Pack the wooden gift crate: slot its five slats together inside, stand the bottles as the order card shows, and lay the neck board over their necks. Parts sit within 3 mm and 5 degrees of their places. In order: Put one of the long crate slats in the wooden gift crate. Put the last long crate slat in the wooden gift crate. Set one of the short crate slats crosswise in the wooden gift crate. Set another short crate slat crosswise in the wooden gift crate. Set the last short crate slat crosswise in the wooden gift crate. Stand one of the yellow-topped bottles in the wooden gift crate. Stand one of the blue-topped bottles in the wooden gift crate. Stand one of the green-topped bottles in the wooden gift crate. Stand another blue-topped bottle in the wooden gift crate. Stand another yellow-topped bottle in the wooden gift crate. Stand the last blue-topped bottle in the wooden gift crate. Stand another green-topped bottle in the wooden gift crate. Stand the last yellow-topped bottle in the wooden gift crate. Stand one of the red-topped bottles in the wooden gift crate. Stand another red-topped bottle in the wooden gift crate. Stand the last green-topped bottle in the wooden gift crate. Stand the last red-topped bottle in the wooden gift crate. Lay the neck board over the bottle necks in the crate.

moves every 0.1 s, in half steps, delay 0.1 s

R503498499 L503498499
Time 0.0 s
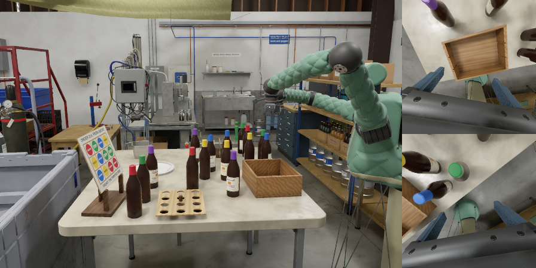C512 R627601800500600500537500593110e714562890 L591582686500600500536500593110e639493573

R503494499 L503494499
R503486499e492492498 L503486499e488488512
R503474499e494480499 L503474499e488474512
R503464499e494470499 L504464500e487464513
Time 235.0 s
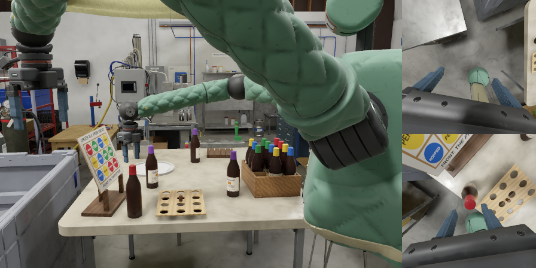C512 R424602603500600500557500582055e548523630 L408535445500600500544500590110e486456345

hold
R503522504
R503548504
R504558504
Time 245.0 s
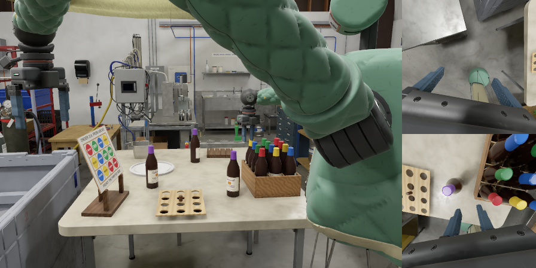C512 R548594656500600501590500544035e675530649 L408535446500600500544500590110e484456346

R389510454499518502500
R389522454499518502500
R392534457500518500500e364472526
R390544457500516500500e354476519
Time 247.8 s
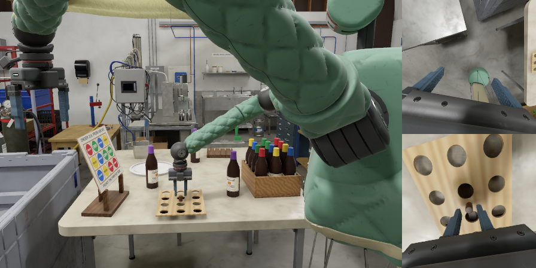C512 R475657629500600500600500507035e585540649 L408534446500600500544500590110e485455345

R503516499
hold
hold
R502496501500500500465
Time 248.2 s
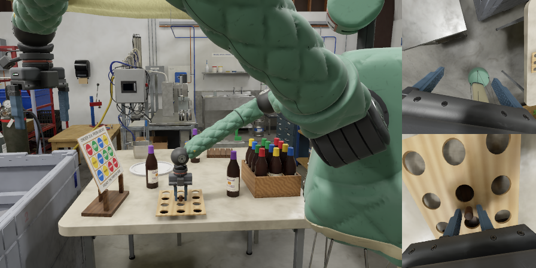C512 R475660629500600500600500507035e585542649 L408534446500600500544500590110e485455345

hold
hold
hold
hold
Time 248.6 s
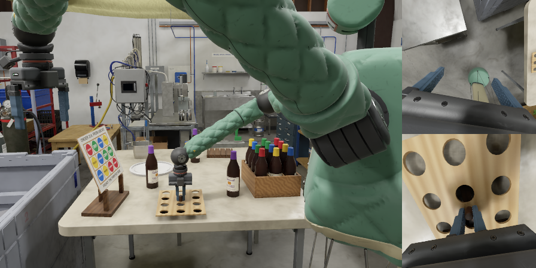C512 R475660629500600500600500507017e585542649 L408534446500600500544500590110e485455345

hold
R503478499
R503454499
R504420500e501468503
R509394500e513456506
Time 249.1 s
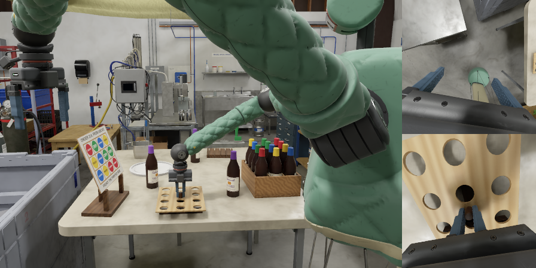C512 R475648629500600500600500507017e587537650 L408535446500600500544500590110e485455345

R520376510e528452512
R536378518e541458512
R558386531e560462514
R574398539e580466515
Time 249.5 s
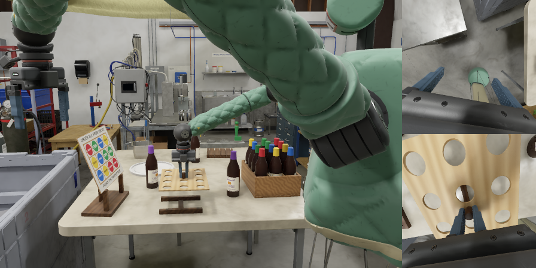C512 R482626633500600501600500507017e601526654 L408534445500600500544500590110e485455345

R582404545e583474512
R585404549e585476509
R588410548
R591418550500498500500
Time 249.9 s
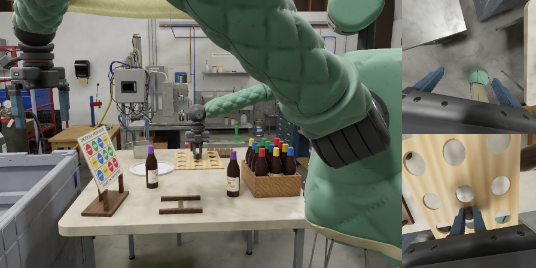C512 R503604645499600500600501507017e624521656 L409534446500600500544500590110e485456345

R597438552
R609456559
R613478560
R615490561e594520486
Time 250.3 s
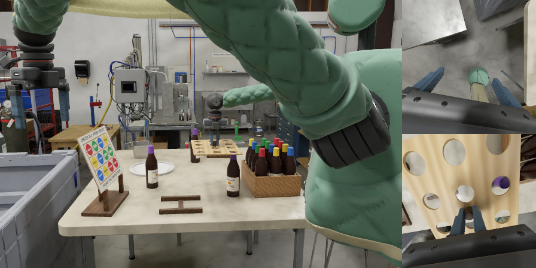C512 R523597656499600500600501508017e650524655 L409534446500600500544500590110e485456345

R613496560e589516482
R612496558
R614496559501498498500
R612496558
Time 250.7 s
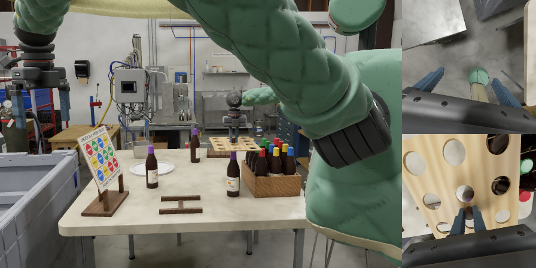C512 R550597672499600500600501509017e673530649 L409534446500600500544500590110e485456346

R611496560
R613496560500500500500
R610496557
R611496560e559526467
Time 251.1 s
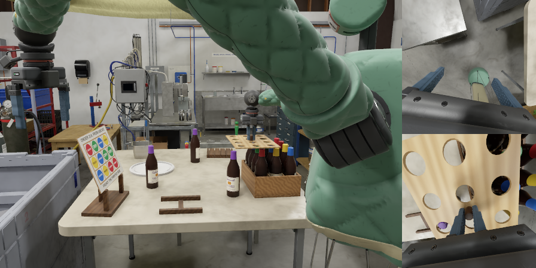C512 R575597686499600500600501510017e692536641 L409534446500600500544500590110e485456346

R604496556
R598496551
R572496536
R543496521
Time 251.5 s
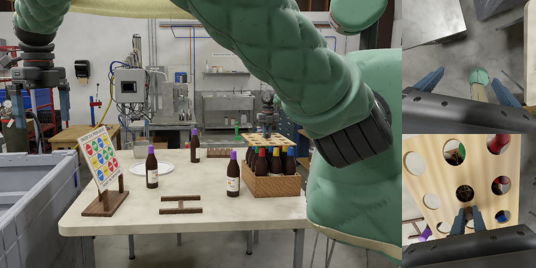C512 R593597696499600500600501509017e704541634 L409534446500600500544500590110e484456346

R519494507
hold
hold
hold
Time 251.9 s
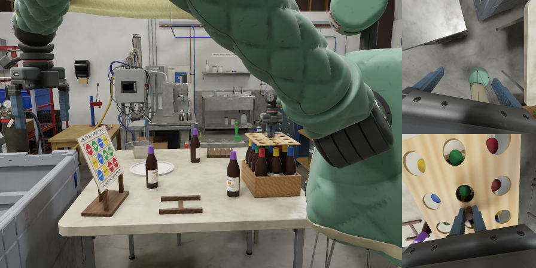C512 R595597697500600500600500509017e705541633 L408534446500600500544500590110e484456346

hold
hold
hold
R500494496
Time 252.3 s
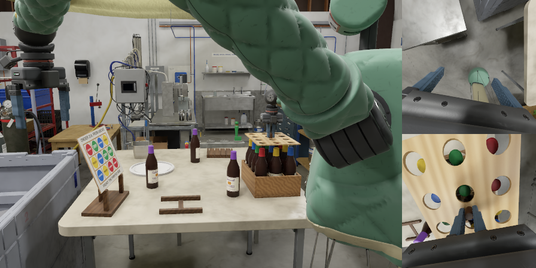C512 R595597697500600500600500509017e705541633 L409534446500600500544500590110e484456346

R500494496500498500500
R500494496
hold
hold
